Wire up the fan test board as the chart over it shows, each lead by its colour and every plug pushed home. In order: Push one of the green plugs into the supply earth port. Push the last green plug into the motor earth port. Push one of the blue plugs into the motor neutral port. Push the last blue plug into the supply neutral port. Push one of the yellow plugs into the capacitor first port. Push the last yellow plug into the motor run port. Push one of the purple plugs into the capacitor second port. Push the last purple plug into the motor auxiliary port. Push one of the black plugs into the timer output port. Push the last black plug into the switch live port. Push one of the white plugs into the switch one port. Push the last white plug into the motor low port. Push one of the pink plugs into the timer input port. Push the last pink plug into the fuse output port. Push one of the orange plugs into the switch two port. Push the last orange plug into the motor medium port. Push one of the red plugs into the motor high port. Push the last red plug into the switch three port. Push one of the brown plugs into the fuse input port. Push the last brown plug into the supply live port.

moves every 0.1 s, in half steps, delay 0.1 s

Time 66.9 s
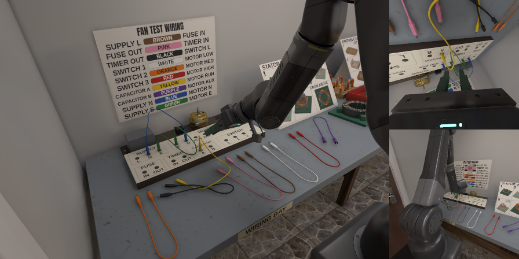C529 R504588412431562537434467433024e557468354

R490512478476548510500
R491512479473550513500
R490512476470550517500
R492514477467550520500
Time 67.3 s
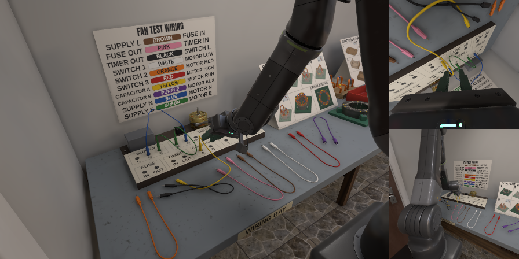C529 R502590407441565548419452467024e550467346

R492512477465552521500
R492512477462552524500
R489514474459552528500
R491516474454554531500
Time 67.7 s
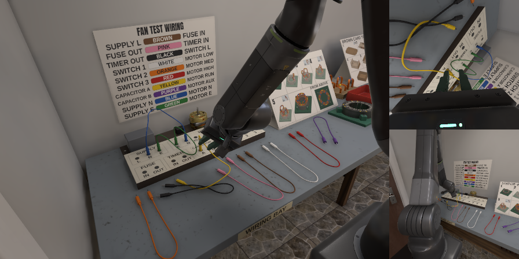C529 R499593402450569552424436512024e548466341

R488512476453556532500
R488512476453556534500
R486512475450554536500e512500518
R485514473450554538500e509502521
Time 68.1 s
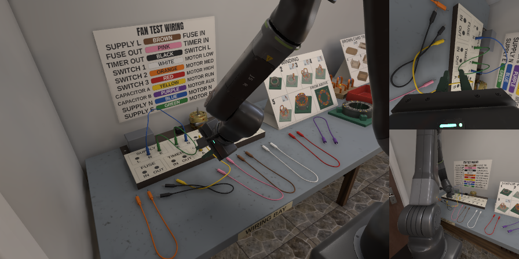C529 R496596397453574547456433560024e549466342

R484512475450554538500e505504520
R487514473455550535500e506508524
R486510475460548532500e507508527
R486512475460548532500e501512527
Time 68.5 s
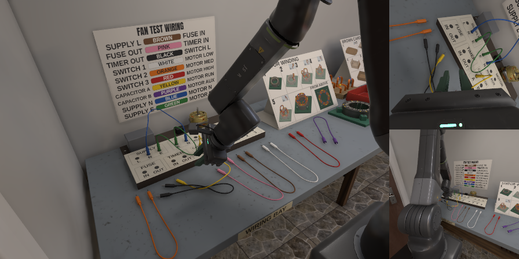C529 R492599391450577540502455589024e551467346

R483514472460550532500e492514527
R485516473463546529500
R488514476471538523500
R491512481479528515500
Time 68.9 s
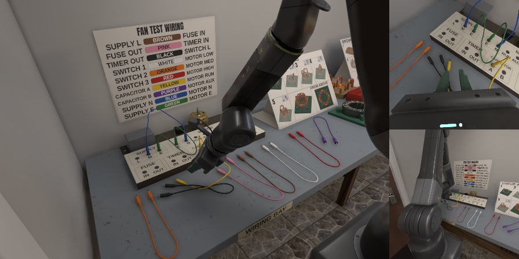C529 R488602385446576537545490589024e549470352

R495508488487518509500
R500504494494508507500
hold
hold
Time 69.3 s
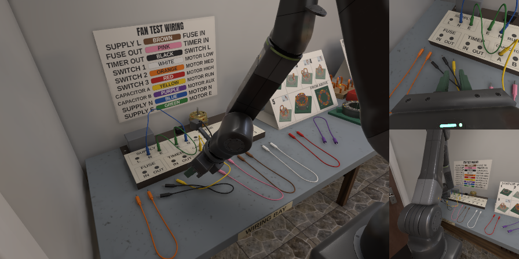C529 R487604383445575537556500583024e548471353

R501500498500498500496
R490510506501496502500
R477524514503492505500
R466538524504486507500
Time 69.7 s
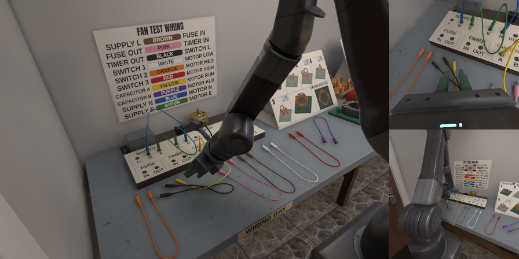C529 R486605384444575536555500584024e547472354

R461546526506484508500
R469546522504488507500
R480540513503492505500
R490526506
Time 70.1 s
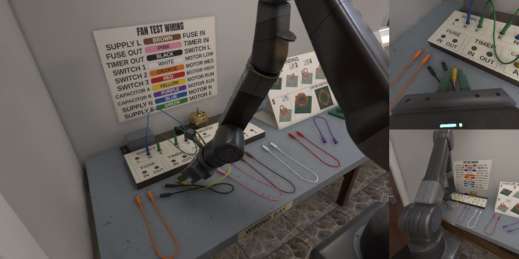C529 R478614389437571533546500589020e539482364

R496514501502498501480
R498506499
R499502498
hold
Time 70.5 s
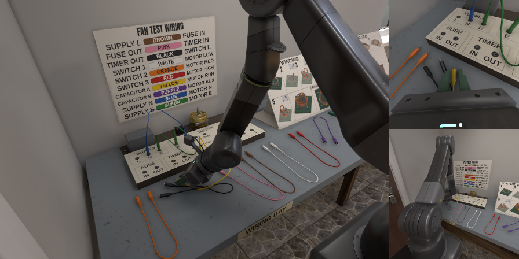C529 R476618390436570532544500590020e536486367

hold
hold
hold
hold
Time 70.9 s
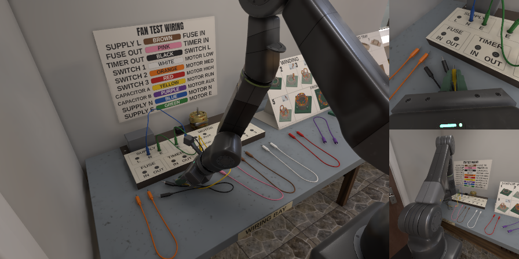C529 R476618390436569532544500590011e536486367

hold
R503482497
R508460494
R522436490501496496500
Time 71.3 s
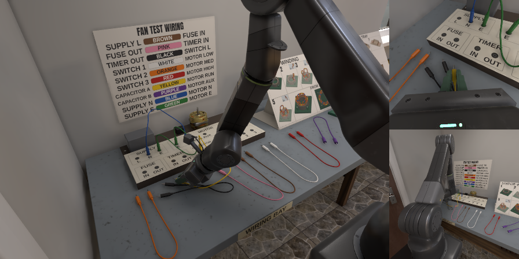C529 R477615389436570532544500590011e538483364

R541426489505490491500
R570438489516480480500
R593460489527470470500
R604474492536462462500
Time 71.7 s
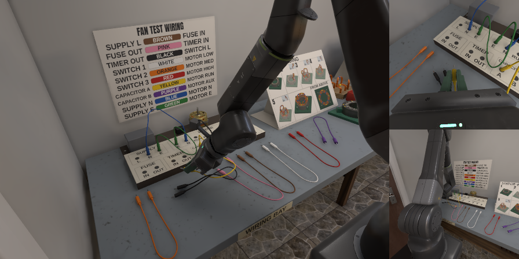C529 R490602387440574531530485594011e551469352

R605482497539454457500
R598484501544450454500
R591484507546450455500
R586484512547448457500e522480460
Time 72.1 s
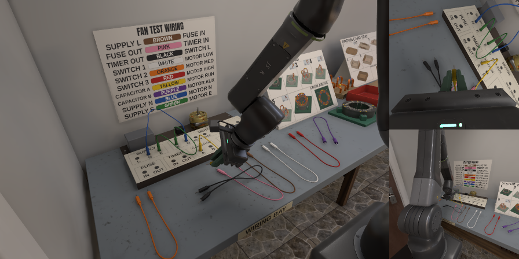C529 R508599387451580535492456590011e558463344

R580482519547448457500e518484468
R573480523546448461500e519488478
R567482527544448463500e516492486
R558482531541448466500e509496496
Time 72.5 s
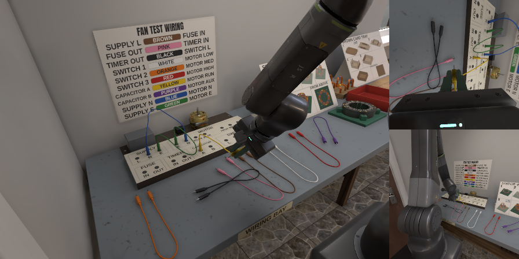C529 R524594391459580544447440559011e563459337

R546480536540448470500e507500506
R530482540539450474500
R517484544535450479500
R500482550532452484500
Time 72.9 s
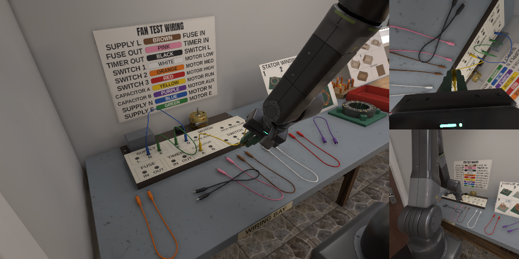C529 R532590399457575551419443516011e565459337

R487482552529452487500
R476482556527452491500
R469484558527450493500
R464486560526450497500
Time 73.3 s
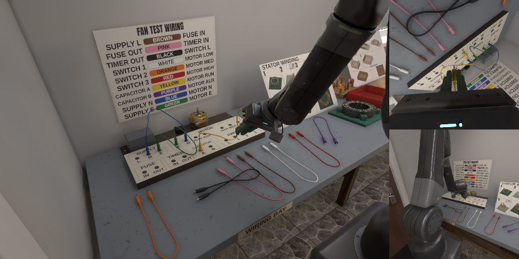C529 R528586411446569548416452474011e566461346

R460488561523448498500
R453490562524446496500
R449494562524442494500
R445500563523438492500
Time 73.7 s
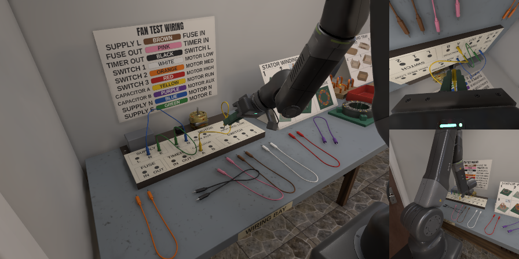C529 R519584424431563535433462436011e569466360

R443506563524438490500
R441510562526438489500
R439512562529438487500
R441516560528444483500
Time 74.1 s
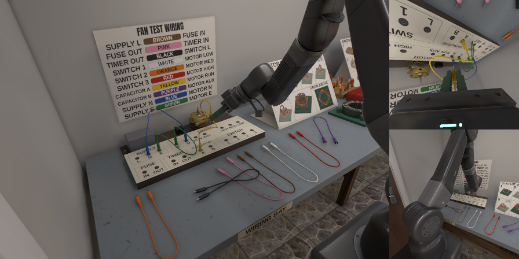C529 R506586438425565513467481407011e570476375

R443522554525454484500
R451538540520468489500
R462554524512482493500
R473558509
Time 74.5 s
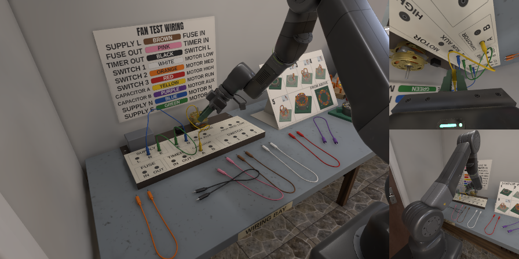C529 R495594448430572502496498400011e566488387

R481552501
R490536499
R494522498
hold
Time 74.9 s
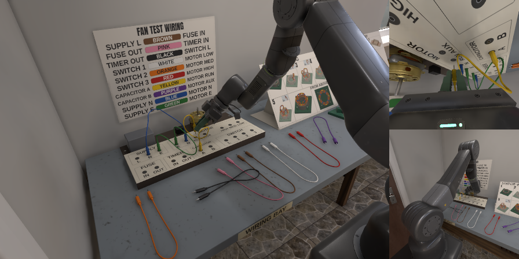C529 R492604449431572502497499400011e561495392

R499502498
hold
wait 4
R502504499503498505500
R505510497506500508500
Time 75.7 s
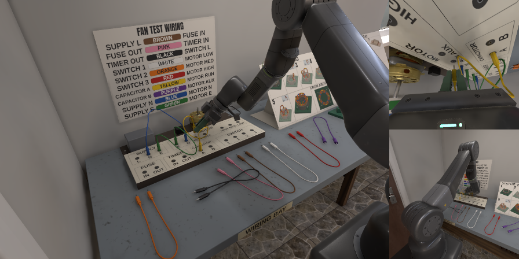C529 R491604449431572502497500400011e560496392

R505510497
R501508498
R498510499
R501512498
